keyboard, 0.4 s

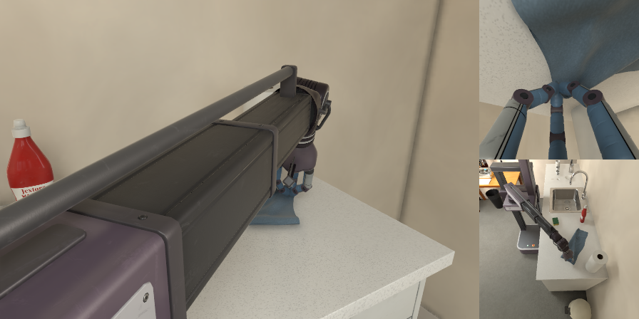R 117 384 782, -2 93 37, -70 -28 66, 0, tips 0 -7 148, 7 3 148, -6 -1 146. Camera 1330, 0 37 93, 100 -1 0

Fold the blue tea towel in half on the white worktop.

> a1 f11 w3 k14 z50 middle 0 0 1
